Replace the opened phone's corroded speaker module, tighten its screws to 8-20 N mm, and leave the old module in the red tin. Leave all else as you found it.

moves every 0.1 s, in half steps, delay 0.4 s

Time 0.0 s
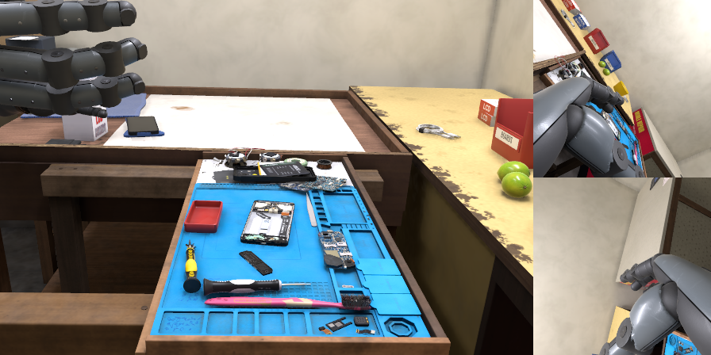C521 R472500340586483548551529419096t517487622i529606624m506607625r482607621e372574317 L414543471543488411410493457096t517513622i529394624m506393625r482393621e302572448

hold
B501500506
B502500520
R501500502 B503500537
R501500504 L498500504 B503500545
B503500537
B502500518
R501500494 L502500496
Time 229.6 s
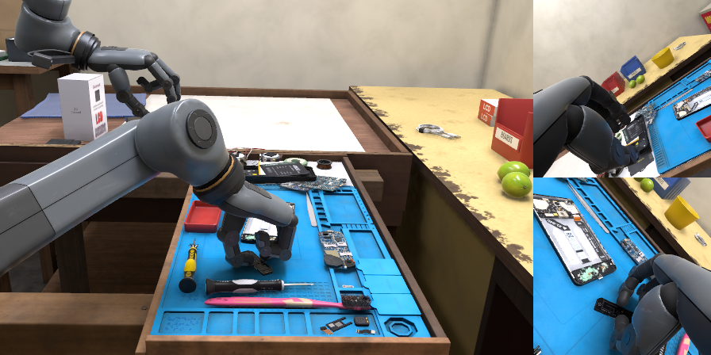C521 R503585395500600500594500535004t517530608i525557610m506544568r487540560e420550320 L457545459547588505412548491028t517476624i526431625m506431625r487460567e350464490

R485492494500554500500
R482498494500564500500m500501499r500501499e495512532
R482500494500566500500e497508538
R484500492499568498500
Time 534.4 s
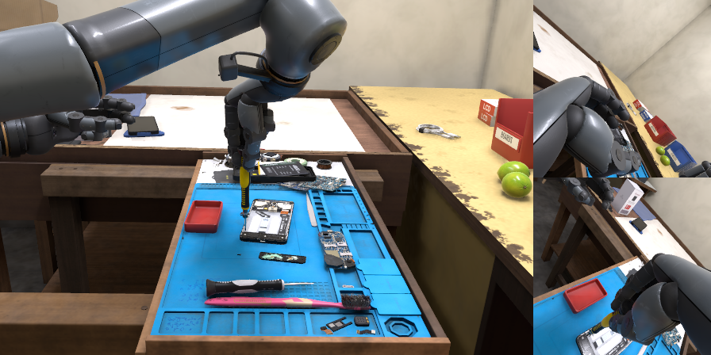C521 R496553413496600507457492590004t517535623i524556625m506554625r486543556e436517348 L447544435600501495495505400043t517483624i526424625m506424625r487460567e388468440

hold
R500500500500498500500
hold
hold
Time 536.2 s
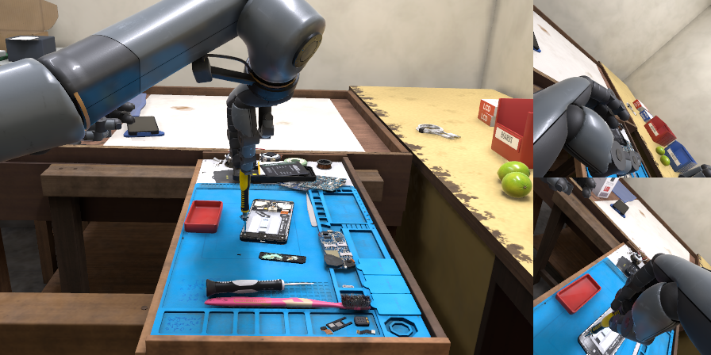C521 R496554413499600507490493599004t517535623i524556625m506554624r486543556e433529336 L447543435600501495495505400043t517483624i526424625m506424625r487460567e388468440

R499506506502618499500e475540527
R501506504500620500500
R502506503500620500500
R502506503500618500500
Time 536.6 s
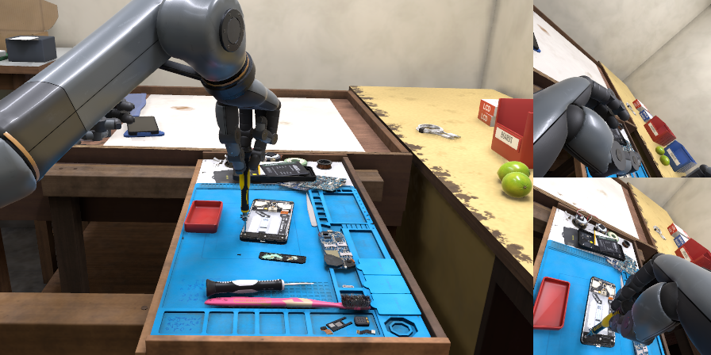C521 R496554414504600506564493576004t517535623i524556625m506554624r486543556e427541328 L447543435600501495495505400043t517483624i526424625m506424625r487460567e388468440

R504506502500618500500
R506506501499618498500
R503504500497586500500
R500504500497538500500
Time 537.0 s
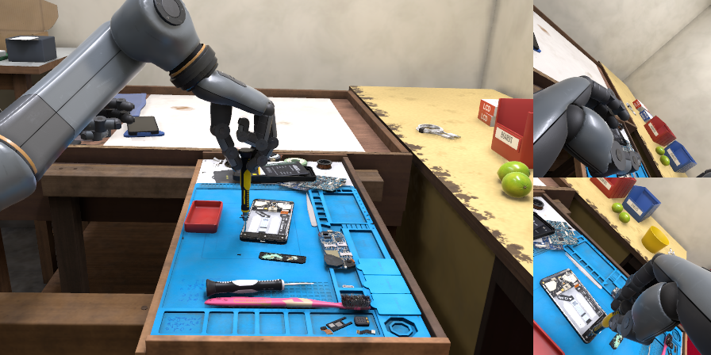C521 R497554414507600501600493500004t517535623i524556625m506554624r486543556e425544343 L447543435600501495495505400043t517483624i526424625m506424625r487460567e388468440

hold
hold
R500498500
R500492503500492500500
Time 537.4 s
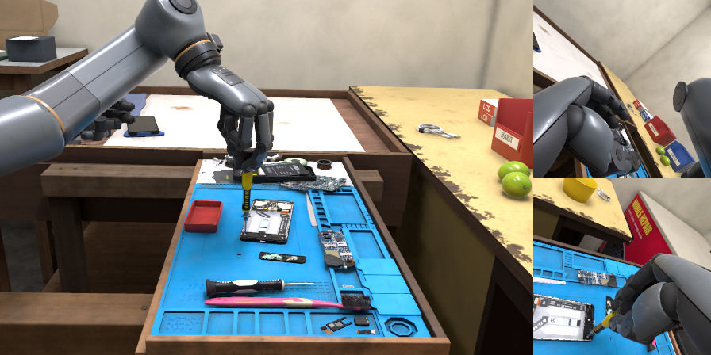C521 R497554415506600496582493444004t517535623i524556625m506554624r486543556e424537360 L447544435600501495495505400043t517483624i526424625m506424625r487460567e388468440

R498492501500452500500e509522447
R495496497500408500500e510540403
R492500493500386500500
R493498495500382500500
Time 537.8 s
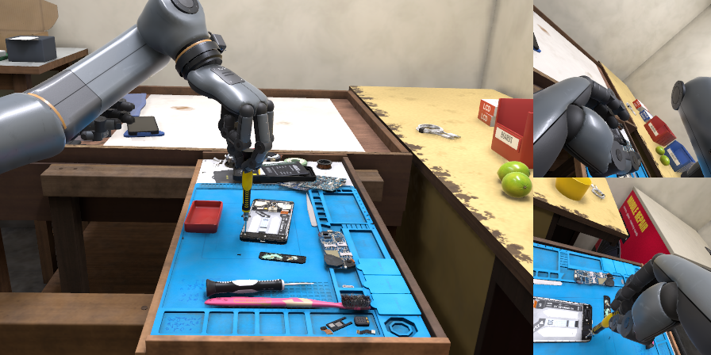C521 R497554414506600496583493445004t517535623i524556625m506554625r486543556e424537360 L447544435600501495495505400043t517483624i526424625m506424625r487460567e388468440

R496498498500380500500
R498498497502382499500
R498498494502382499500
R501498494500382500500
